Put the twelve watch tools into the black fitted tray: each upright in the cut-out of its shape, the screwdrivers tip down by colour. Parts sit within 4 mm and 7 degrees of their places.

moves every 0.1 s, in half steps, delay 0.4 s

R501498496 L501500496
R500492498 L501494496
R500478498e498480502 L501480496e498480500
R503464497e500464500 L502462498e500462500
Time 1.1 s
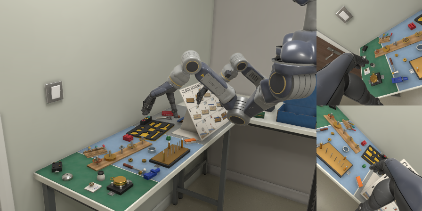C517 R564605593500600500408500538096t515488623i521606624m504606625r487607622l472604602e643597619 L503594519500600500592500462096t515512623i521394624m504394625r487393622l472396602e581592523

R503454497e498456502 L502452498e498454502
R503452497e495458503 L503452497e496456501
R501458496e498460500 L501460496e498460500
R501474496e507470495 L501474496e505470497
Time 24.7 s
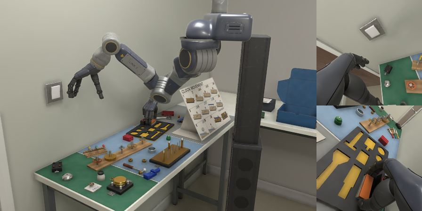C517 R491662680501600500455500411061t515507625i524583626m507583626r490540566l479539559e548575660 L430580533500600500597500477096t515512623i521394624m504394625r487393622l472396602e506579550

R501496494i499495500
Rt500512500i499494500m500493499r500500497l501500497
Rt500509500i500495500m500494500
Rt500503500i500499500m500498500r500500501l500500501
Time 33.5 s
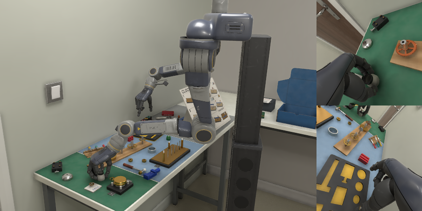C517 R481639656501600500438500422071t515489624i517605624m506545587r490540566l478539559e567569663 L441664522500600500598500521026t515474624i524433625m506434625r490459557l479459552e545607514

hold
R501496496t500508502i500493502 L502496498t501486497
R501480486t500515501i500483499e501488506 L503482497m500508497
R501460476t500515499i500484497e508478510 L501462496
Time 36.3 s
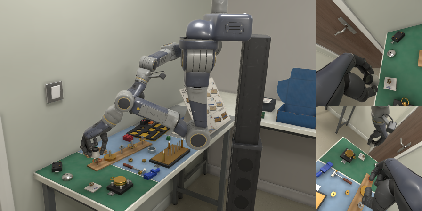C517 R475614558501600500443501418007t518531606i518563607m506544574r490540566l479539560e514555654 L441629504500600500600500507026t515474624i524433625m507434625r490457556l478458550e538610507

R505600460e503564456
R503602468e509560457
R503596478e514552464
R503588486e515542470
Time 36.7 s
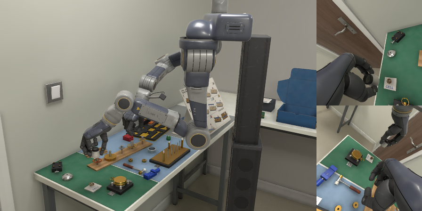C517 R476632548500600500443501417007t518531606i518563607m506544574r490540566l479539560e510567646 L441629504500600500600500507026t515474624i524433625m507434625r490457556l478458550e538610507

R502566492
R500544498
R502522500
hold
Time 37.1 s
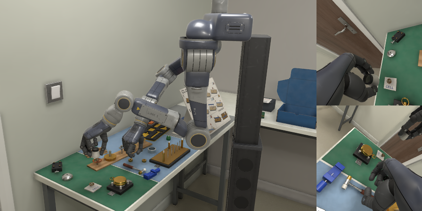C517 R476654541500600500443501418007t518531606i518563607m506544574r490540566l479539560e511580636 L441629504500600500600500507026t515474624i524433625m507434625r490457556l478458550e538610507

hold
hold
hold
hold
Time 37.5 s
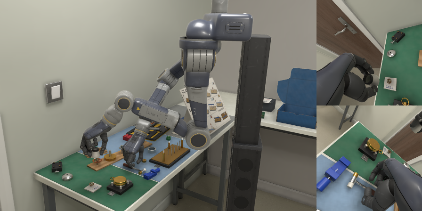C517 R476663540500600500444500417007t518531606i518563607m506544574r490540566l479539560e513585632 L441629504500600500600500507026t515474624i524433625m507434625r490457556l478458550e538610507

L502500500
R502500502
L504500501
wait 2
R502514498
R502530498500502500500
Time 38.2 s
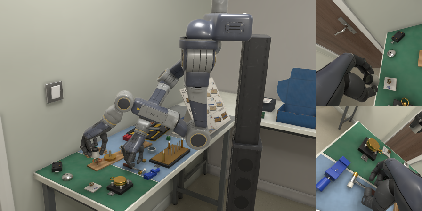C517 R476663541500600500443500418007t518531606i518563607m506544574r490540566l479539560e514585632 L441629504500600500600500507026t515474624i524433625m507434625r490457556l478458550e538610507

R502532498
R502526500
R502514500
hold
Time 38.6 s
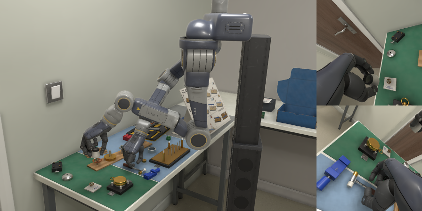C517 R476664541500600500443500418007t518531606i518563607m506544574r490540566l479539560e514585632 L441629504500600500600500507026t515474624i524433625m507434625r490457556l478458550e538610507

Ri500500501
Rt500504500i500497501
Rt500505500i500496501
Ri500495500
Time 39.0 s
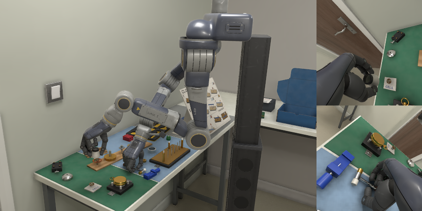C517 R476670541500600500443500418007t518531606i518563607m506544574r490540566l479539560e515588630 L441629504500600500600500507026t515474624i524433625m507434625r490457556l478458550e538610507

Ri500495500
Rt500501500i501495500
Rt500501500i501495500
Rt500502500i501495500
Rt500502498i500497498
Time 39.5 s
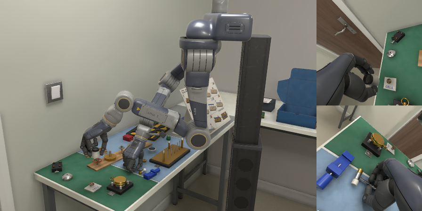C517 R476670541500600500443500418001t518535606i518559608m506544574r490540566l479539560e515588630 L441629504500600500600500507026t515474624i524433625m507434625r490457556l478458550e538610507

Rt501509494i501492494m500500497r500500497l500500498
Rt502515490i503487490l501500497
Rt502516490i503486490m500500497r500500497
Rt502516491i503485491m500500497r500500497l501501497
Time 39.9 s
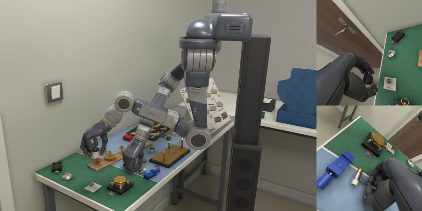C517 R476670541500600500443500418000t517536607i519554608m506544574r490540566l479539560e515588630 L441629504500600500600500507026t515474624i524433625m507434625r490457556l478458550e538610507

Rm500500497r500500497
Rm500500497r500500497l500500498
Rm500500497r500500497l500500498
R502498500
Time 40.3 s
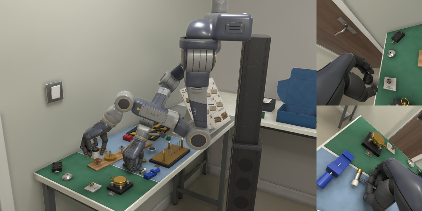C517 R476670541500600500443500418000t518538605i519553606m506544571r490540563l479539557e515588630 L441629504500600500600500507026t515474624i524433625m507434625r490457556l478458550e538610507

R502480500m500500497r500501498l500501498
R502458500500498500500
R503430503500494500500t504516491m500500497r500501498l500501498
R505408507500490500500e465442531
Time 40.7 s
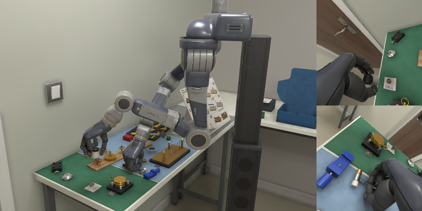C517 R476670541500600500443500418000t517538605i519552607m506544567r490540559l479540554e515588630 L441629504500600500600500507026t515474624i524433625m507434625r490457556l478458550e538610507

R508400512500480500500e452414535
R510404519500470500500m500501499r499502499e448394534
R511422523500466500500e451386526
R513444525500464498500e460390516
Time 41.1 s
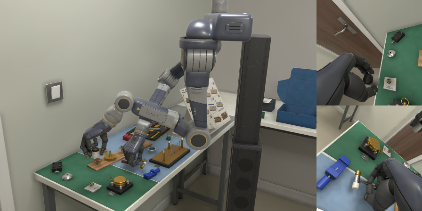C517 R476658541500600500445500416000t517539605i519552607m506544564r490541557l478541551e511580635 L441629504500600500600500507026t515474624i524433625m507434625r490457556l478458550e538610507

R515462534500462498500
R515472542500462500500
R517482553500462500500
R521492564500462500500 L504498501
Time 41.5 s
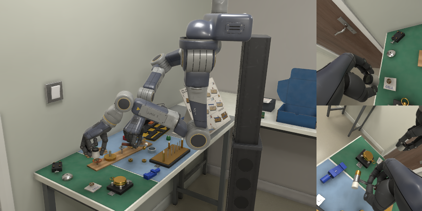C517 R478641545499600500462500408000t517539605i519553607m506545563r490542556l478541551e503563641 L441629504500600500600500507026t515474624i524433625m507434625r490457556l478458550e538610507

R524500577498460500500
R528508586498460500500e564526546
R531516593500462500500
R530522599502462500500
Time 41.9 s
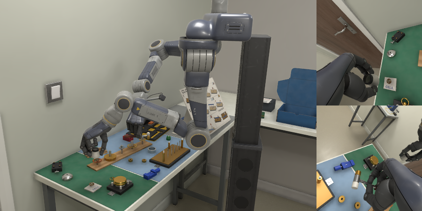C517 R481634556500600501493501400000t517539605i519553607m506545562r490543556l478541551e506550649 L441629504500600500600500507026t515474624i524433625m507434625r490457556l478458550e538610507

R527524602502462498500e549508527
R527524602500460498500e539500521
R523522601502460500500e530498515
R522520597502460500500i503485489e522496511
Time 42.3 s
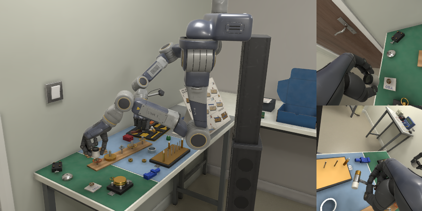C517 R487636573499600499518500402000t517539605i519553607m506545562r490543556l478541551e517554657 L441629505500600500600500507026t515474624i524433625m507434625r490457556l478458550e538610507

R520520596502462500500e513494507
R519520594502462500500e507492506
R515518591502460500500e502494502
R513518591502460498500e496498499
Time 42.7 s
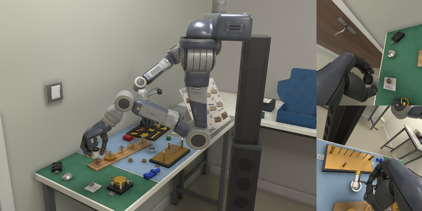C517 R492641596500600499546499411000t517539605i519553607m506545562r490543556l478541551e528555662 L441629505500600500600500507026t515474624i524433625m507434625r490457556l478458550e538610507

R514524589502462498500e496496499
R514536585502464500500e493504496
R511550572502468500500e496532489
R509560555502474500500e499548484
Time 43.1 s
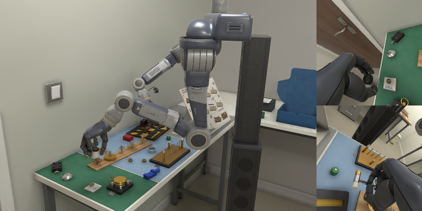C517 R496646617499600499570500428000t517539605i519553607m506545562r490543556l478541551e531554664 L441629505500600500600500507026t515474624i524433625m507434625r490457556l478458550e538610507

R508554530500486500500
R504538509502494500500 Lt501485496i500506499m499507498
R500518498502498500500
R500504498
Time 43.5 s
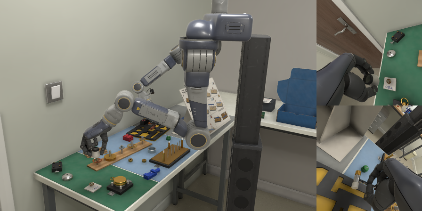C517 R499654636500600500586500449000t517539605i519553607m506545562r490543556l478541551e530556663 L441629505500600500600500507026t515474624i524433625m507434625r490457556l478458550e538610507

hold
hold
Rt504515492i503485488
hold
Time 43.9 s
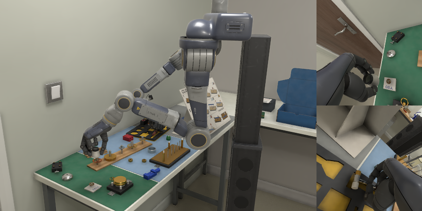C517 R499663640500600500590500456000t517539605i519553607m506545562r490543556l478541551e530563660 L441629505500600500600500507026t515474624i524433625m506433625r490457556l478458550e538610506

R501498496
hold
hold
hold
R502500498500506500500
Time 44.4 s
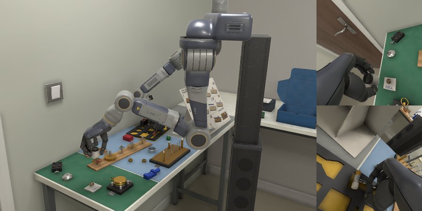C517 R499663640500600500590500456000t517539605i519553607m506545562r490543556l478541551e530563660 L441629505500600500600500507026t515474624i525433625m506433626r490457556l478458550e538610506

R502502498500514500500
R500504498500520500500
R500504500500520500500
R502506500500516500500
R502510498500510502500
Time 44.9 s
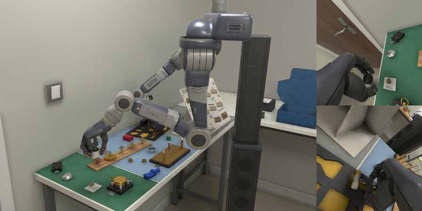C517 R499663640500600500588500453000t517539605i519553607m506545562r490543556l478541551e531564660 L441629505500600500600500507026t515474624i525433625m506433626r490457556l478458550e538610506

R502514498
R502516498502502500500t503511494i502488491
Rt501504498i500496497
R500502498t500499500i500501500
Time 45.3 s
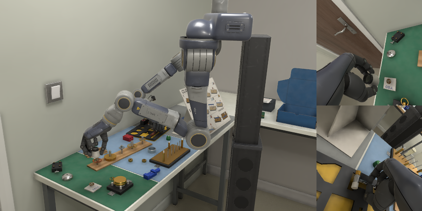C517 R499664640500600500582499442000t517539605i519553607m506545562r490543556l478541551e532565661 L441629505500600500600500507026t515474624i525433625m506433626r490457556l478458550e538610506

Rt500498500i500502500
Rt500497500i500503500
Rt501496501i500504500 L502500498
Rt501493502i499510501m500499505r500500503l500500503
